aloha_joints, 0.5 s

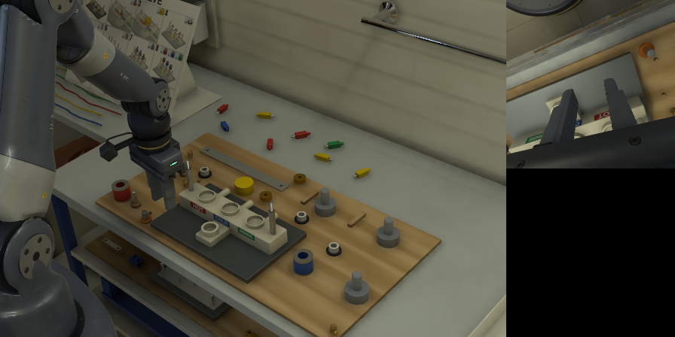R joints -24 34 106 0 40 21, 403 150 876, 1 0 -100, -4 100 0, 32. Torso joints 500. Base. Camera -160 -925 1768, 48 66 -57, 78 -62 -7
[-0.413, 0.589, 1.845, -0.005, 0.702, 0.372, 0.29, 0.500, 0.000, 0.000, 0.000]

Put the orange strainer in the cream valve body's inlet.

[-0.617, 0.792, 1.706, 0.000, 0.632, 0.561, 0.29, 0.500, 0.000, 0.000, 0.000]
